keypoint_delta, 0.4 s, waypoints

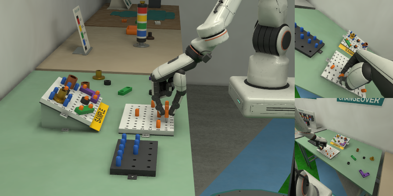R 80 529 1518, 1 100 0, -99 1 12, 1, tips 21 50 176, 23 81 178, 9 64 89, -14 60 80, -31 60 72. Camera 591, 1 31 95, 100 -3 0

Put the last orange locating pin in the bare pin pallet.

R499505500496500501505500499t499508498i501492497m500500500r500500500l501500500
